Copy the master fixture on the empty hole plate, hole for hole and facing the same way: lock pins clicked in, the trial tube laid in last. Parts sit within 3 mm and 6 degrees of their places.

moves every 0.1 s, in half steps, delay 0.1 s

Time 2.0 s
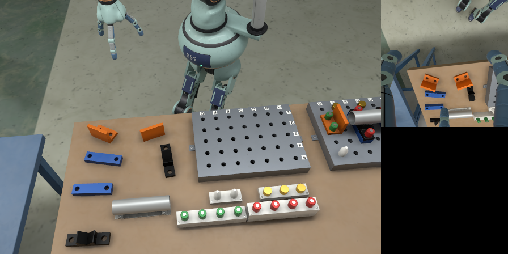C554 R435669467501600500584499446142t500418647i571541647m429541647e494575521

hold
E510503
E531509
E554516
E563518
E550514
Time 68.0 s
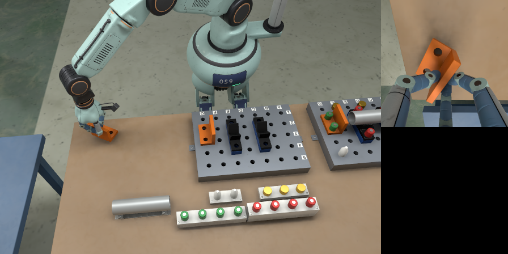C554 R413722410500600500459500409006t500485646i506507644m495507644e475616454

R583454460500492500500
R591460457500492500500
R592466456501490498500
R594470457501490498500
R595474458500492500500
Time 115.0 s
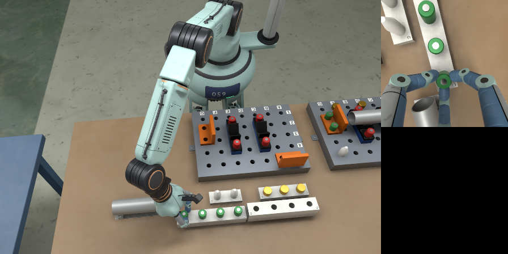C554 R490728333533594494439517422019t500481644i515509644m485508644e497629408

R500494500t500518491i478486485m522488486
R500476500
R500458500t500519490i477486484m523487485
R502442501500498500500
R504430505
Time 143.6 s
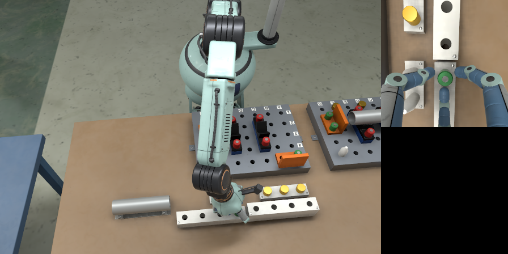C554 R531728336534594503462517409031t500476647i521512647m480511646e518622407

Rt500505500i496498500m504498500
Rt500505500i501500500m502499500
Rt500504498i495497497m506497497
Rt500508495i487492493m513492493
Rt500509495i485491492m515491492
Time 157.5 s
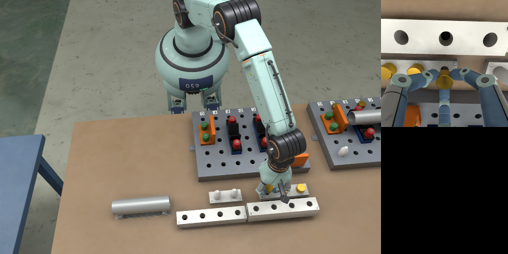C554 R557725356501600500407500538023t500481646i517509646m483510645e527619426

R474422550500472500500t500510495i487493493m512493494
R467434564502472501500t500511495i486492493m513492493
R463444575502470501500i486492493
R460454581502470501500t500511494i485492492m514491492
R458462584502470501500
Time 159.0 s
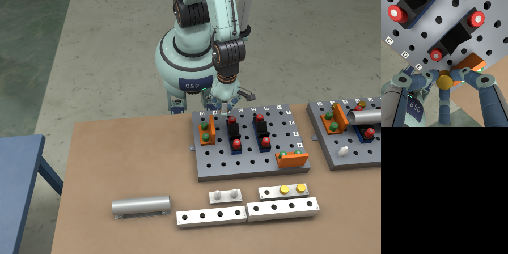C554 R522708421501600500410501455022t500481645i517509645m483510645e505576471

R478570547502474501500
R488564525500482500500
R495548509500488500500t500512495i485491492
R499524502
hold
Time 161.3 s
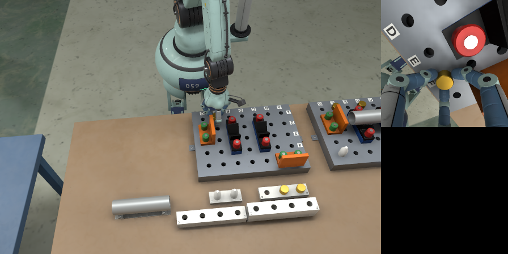C554 R519728428500600501418501442031t500476645i520511645m479512645e509584456

Rt500493501i506504501
R500498500t500495501i505503501m498501501
R500480500502498501500t500496501i504503501m498501501
R502456497501494503500t500502500i498499500m502499500
R513434480499486502500t500507498i491495497m507496497
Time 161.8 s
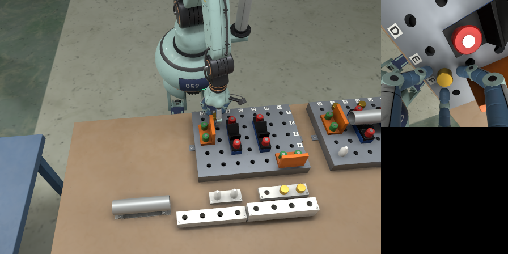C554 R519723428499600501420500440043t500469647i526515647m476514646e508581461

R525424464500478500500t500502499i497498499m502499499
R537430445500474500500t500500501i501500501m497501501
R548442431500472500500t500498501
R555454423500472500500i502501501
R556464421501472498500
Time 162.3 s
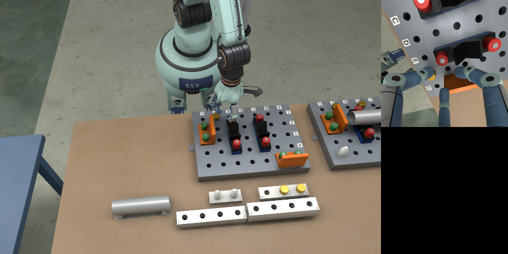C554 R530706413499600500436500423039t500472647i524514647m476513647e508578466

R558472418501472498500
R557480415500472500500
R559488414500472500500
R559494416498474499500
R559502416498474499500
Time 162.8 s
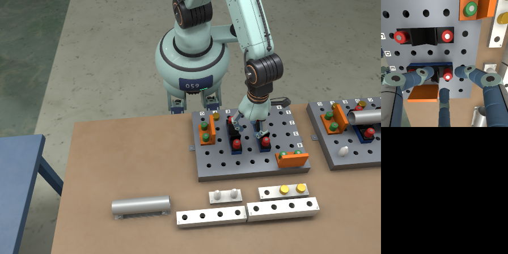C554 R547700390500600501459501409040t500472646i524514647m476514647e516587453

R559510414498472499500
R557518415498472499500
R556528417498472499500
R556542421498472499500
R552554428498472499500
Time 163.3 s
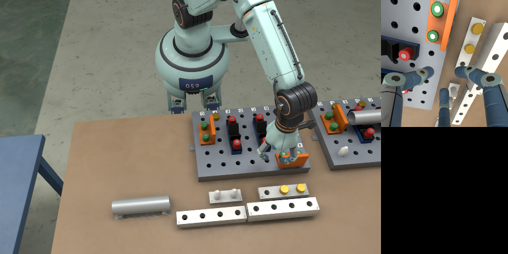C554 R563707367500600501485501401040t500472646i524514647m476514647e527605436

R541570438498472499500
R532584451498472499500
R519584470497476498500
R511578485497482498500
R503560495497490501500
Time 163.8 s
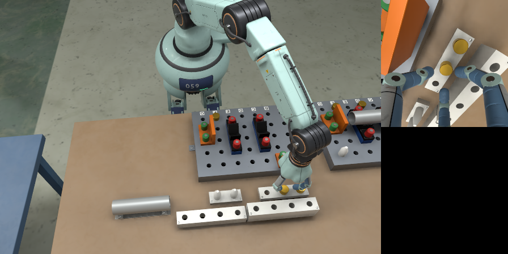C554 R571728356500600501508501400040t500472646i524514647m476514647e534626425

R501544498
R500524500498500499500
hold
hold
hold
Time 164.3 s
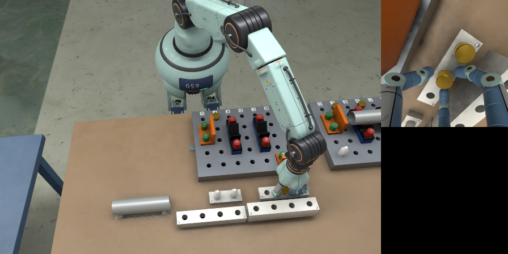C554 R571733356500600500510500400040t500472646i524514647m476514647e535630424

R498500499t500505500i496498500m505498500
R497502498
Rt500505500i496498500m505498500
Rt500505500i496498500m505497500
Rt500501500i499500500m501499500
Rt500506498i492495497m508495497
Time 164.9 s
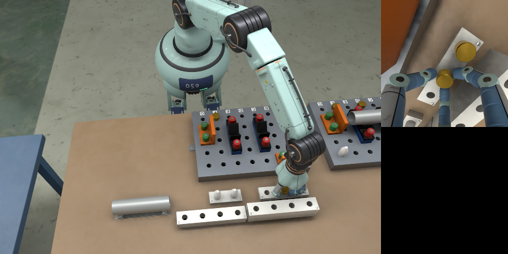C554 R571734356500600500510500400027t500479647i519511647m482511647e535630424

Rt500511495i485491492m514492492
Rt500514494i483490491m516490491
R500498500t500512495m515492492
R500492500t500512495i485491492
R500474500
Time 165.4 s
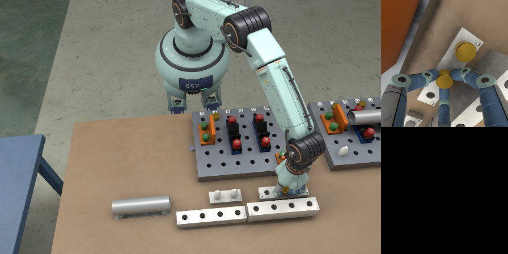C554 R571734356500600500510500400022t500480646i517510646m484509645e535629424

R501454503m514492493
R502432508
R503414515
R505408532
R509414549t500511495i486491493m513493493
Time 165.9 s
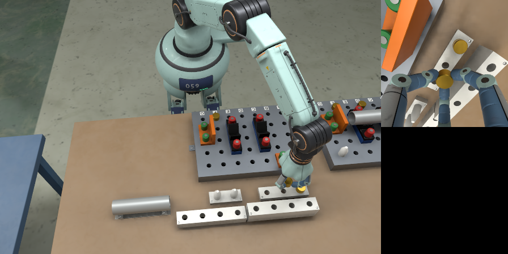C554 R571717358500600499510499400022t500481646i517510646m484509645e533616430

R513426567
R515442579
R519458589
R520472596
R520488600
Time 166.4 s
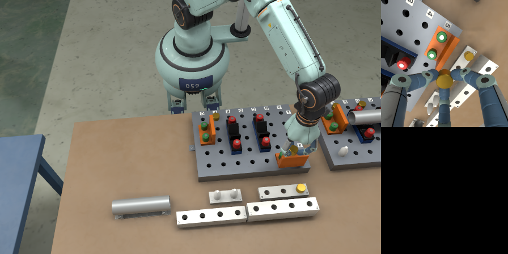C554 R575700379500600499510499400022t500481646i517510646m484509645e530597446

R520498600503500499500
R521512599
R519524598t500510496i487491494m513493494
R518538590
R518550586
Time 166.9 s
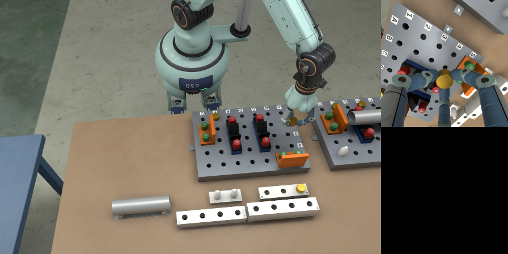C554 R579703407500600499510499400022t500480646i517510646m484509646e530589457

R514564570i487492493m512494494
R510572552t500510496i488492494m511494495
R505564528t500509496i489493494m510495495
R502548513
R501526503t500508497i490493495m509495496
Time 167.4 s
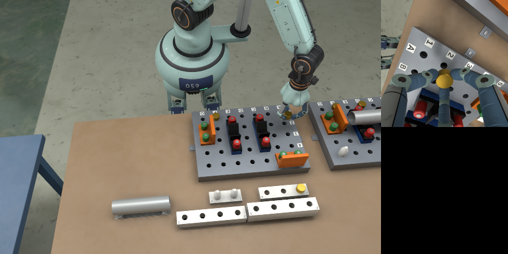C554 R582720421500600500510500400022t500480646i517510646m484509646e537593456

hold
hold
Ri491494495m509496496
Rm508496496
R498502499
R497508498502498501500
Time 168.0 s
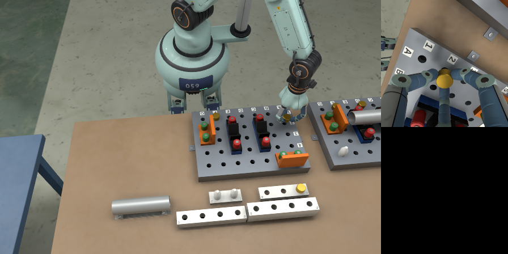C554 R582723421500600500510500400023t500480646i517510646m484509646e538593456

R497512496
R499514497
R500514500
R500514500
R500512500
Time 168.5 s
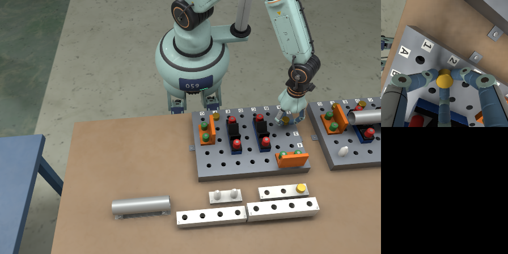C554 R581726421499600501510501401023t500480646i517510646m484509646e539596454

R500508500
R500504500
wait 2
Rt500506497i493495496m506496497
Rt500502499i498498499m502499499
Rt500499500i501501500m499501500
Rt500497500i503502500m497502500
Rt500495500i504502500m496502500
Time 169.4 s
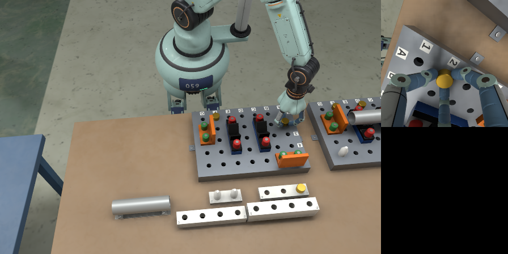C554 R581728420499600501510501401027t500478646i519511646m482510646e540596453

Rt500493500i506503500m493504500
Rt500495500i504502500
Rt500498500
R500498500
R500480500
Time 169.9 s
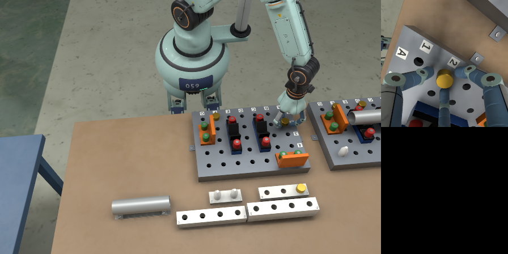C554 R581727420499600501510501401039t500472646i524514646m476514646e540596453

R499458497
R500436479
R500424454
R501430432
R502444419500502500500
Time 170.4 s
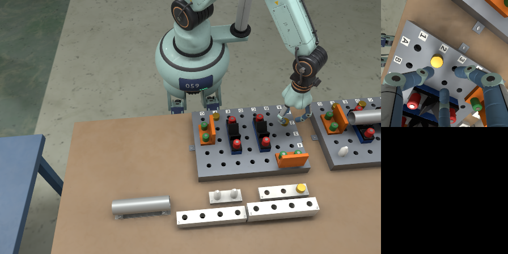C554 R582711412500600501511501401040t500472646i524514646m476514646e534591456

R503456408
R501468404
R501478400
R504488399
R504502399
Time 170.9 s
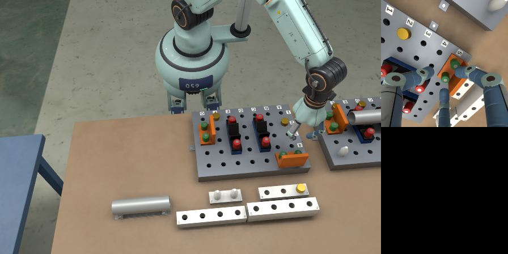C554 R583702385500600501510501400040t500472646i524514646m476514646e535600445

R502518402497500501500
R502536407
R501554416
R501574432
R502586451
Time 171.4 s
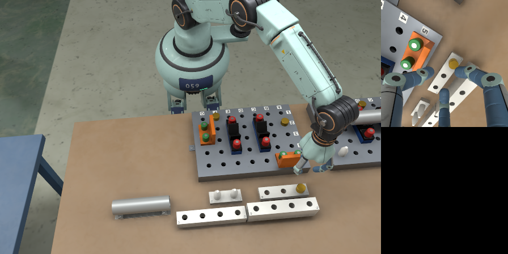C554 R584714361500600501510501400040t500472646i524514646m476514646e540623429

R502586471
R502578488
R502560497
R500544500
R500522500
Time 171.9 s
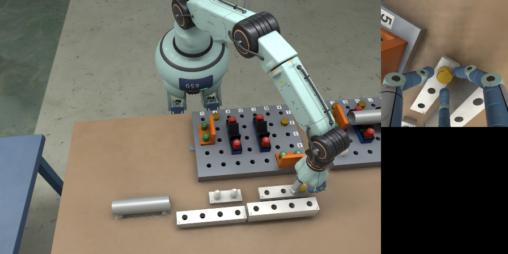C554 R585732357500600500510500400040t500472646i524514646m476514646e542636424

hold
hold
R501502503498500499500t500504500i496498500m504498500
Rm508496500
R500502500t500504500m504498500
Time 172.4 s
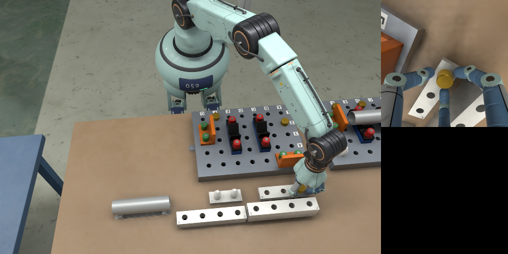C554 R585734357500600500510500400034t500475646i522512646m479512646e542636425

Rt500504500i496498500m504498500
R500500500t500504500m503498500
Rt500504500i497498500
Rt500504499i494497498m506497498
Rt500509496i488493494m512493494
R500498500t500511494i485491491m516491491
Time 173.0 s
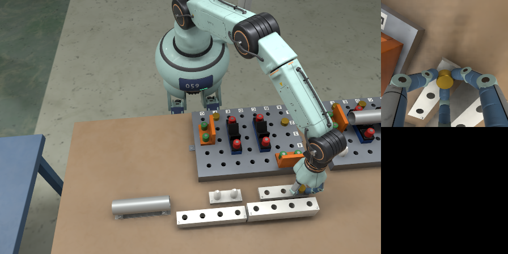C554 R585734357500600499510499400024t500480646i518510646m483510646e542636425

R500492500t500509495i487493493m513492493
R500474500t500508496i489493494m512493494
R499452502500502500500t500510496i487493494m513493493
R494426506500510500500t500511495i486492493m515492492
R485410515500518500500t500512495i485491492
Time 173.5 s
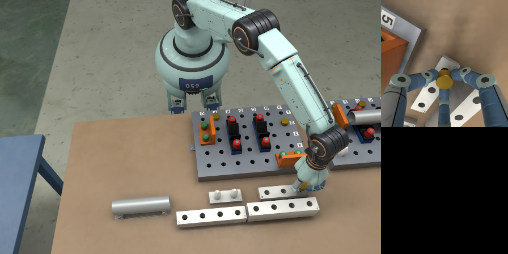C554 R585726357500600499508499400022t500480646i517510646m484509646e541629427

R471406527500522500500
R458412538502522501500t500511495i486491492
R449426554502522501500
R443444569500522500500
R443462581500522500500
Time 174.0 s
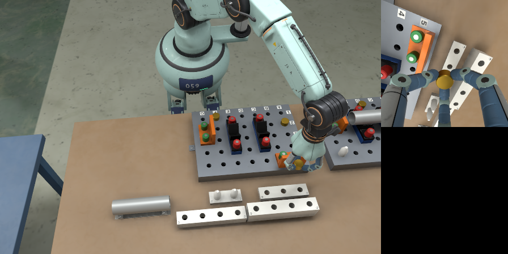C554 R574704368500600499488499401022t500481645i517510645m484509646e531604438

R445476591502522501500
R447488594502522501500
R452496594502522501500
R457504597503522499500
R459510598503522499500
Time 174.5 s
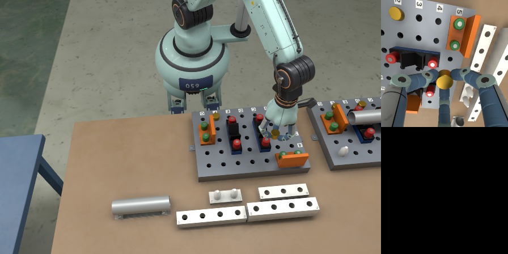C554 R559699393500600498467498406022t500481645i517510645m484509646e520586456

R460518599502522501500
R461524598502522501500
R465532595502522501500
R467542592502520501500
R472558578503520499500
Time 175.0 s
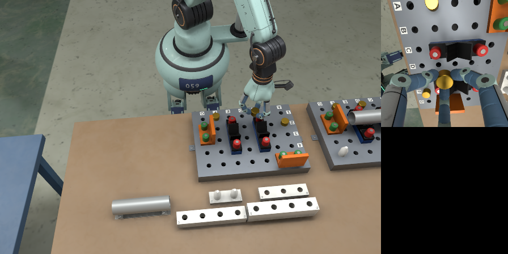C554 R548706419500600499448499414022t500481645i517510645m484509646e514579468

R477570561503520499500
R488564534502516501500
R496550516500510500500
R499526506
R499508502
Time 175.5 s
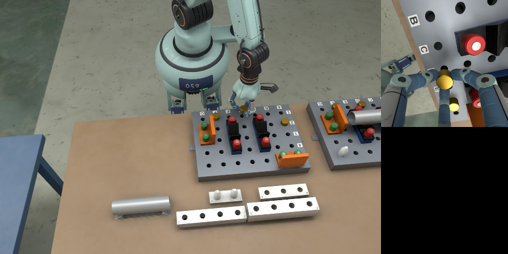C554 R543722431500600499437499423022t500481645i517510645m484509646e518582462

hold
hold
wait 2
R501498498
hold
hold
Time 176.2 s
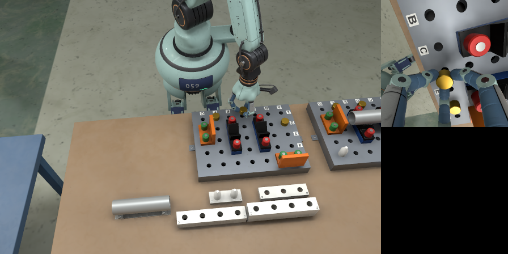C554 R544722430500600499437499423022t500481645i517510645m484509646e518582462

R500500500
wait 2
R498506499502500501500
R497512498504500500500
R498516499
R500516500
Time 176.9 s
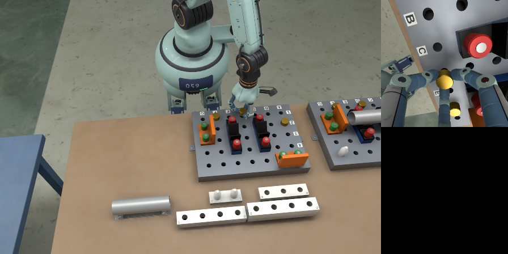C554 R543725430500600501437501423022t500481645i517510645m484509646e519584459

R499514502
R499512502
R500512500
R500510500
hold
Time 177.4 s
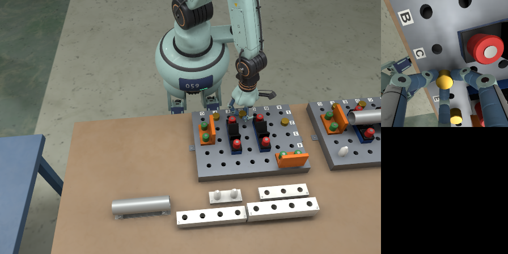C554 R543728430500600501437501423022t500481645i517510645m484509646e521586457

hold
R500502500t500508496i490493495m511494494
Rt500503499i496498499m504498499
Rt500499500i501501500m499501500
Rt500497500i503502500m497502500
Rt500496500i504502500m496502500
hold
Rt500497500
Ri502501500m498501500
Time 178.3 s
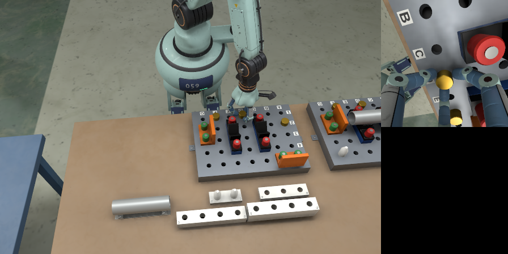C554 R543728430500600501437501423031t500476646i521512645m480511645e521586456

R500498500
R500478500
R497452496500496500500m498501501
R491428479500490500500t500499501i501501501m498501501
R484418459500486500500m498501501
R475432433500484500500t500499501i501501501m499501500
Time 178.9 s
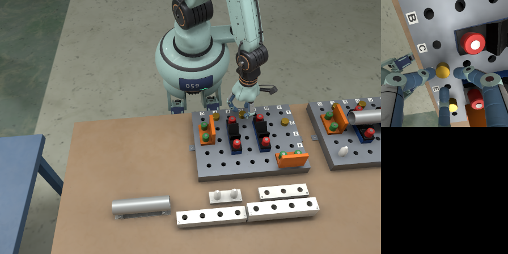C554 R542716427500600501441501420035t500474646i522513646m478512646e514580466

R469450412499484502500m499501500
R466470401499484502500t500499500
R463484399499482502500
R461496398499482502500
R462504396499484502500
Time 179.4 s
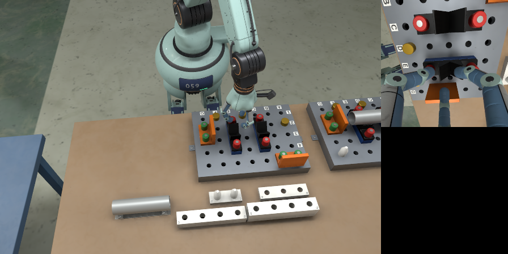C554 R534706402500600501455501411038t500473647i523513646m477513646e511583457

R464512397499484502500
R463518399497484501500
R462524401497484501500
R463528402497482501500
R466534401497482501500
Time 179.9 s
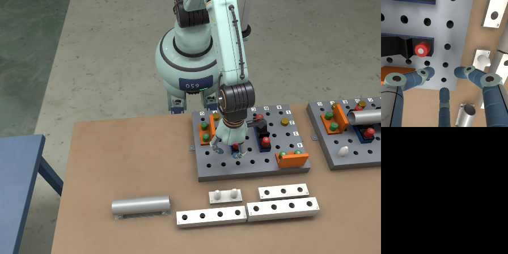C554 R524710374500600501469501405038t500473647i523513646m477513646e509597439

R466540405497484501500
R470550419497484501500
R477558434498486499500
R487558461498492499500
R498554487497498501500
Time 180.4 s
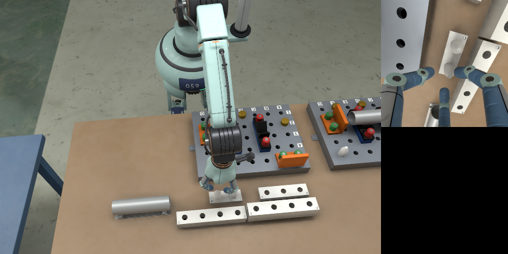C554 R517723352500600501483501401038t500473647i523513646m477513646e507615423

R502548501
R501540503
R500522500
R500508500
hold
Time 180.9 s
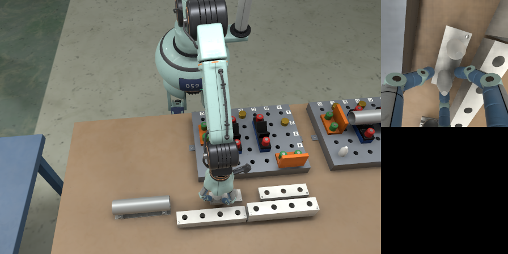C554 R517733351500600500484500401038t500473647i523513646m477513646e507619421

hold
hold
Rt500506500i495497500m505497500
Rt500502499i497498499m503498499
Rt500510497i487492495m513493495
Rt500504500i496498500m504498500
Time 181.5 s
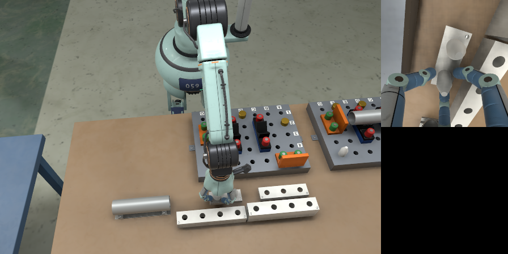C554 R517733351500600500484500401030t500476646i520511646m480511646e508619421

Rt500502501
Rt500501500i498499500m502499500
Rt500510495i486492492m514492492
Rt500521489i474485483m525485483
Rt500521489m524486484
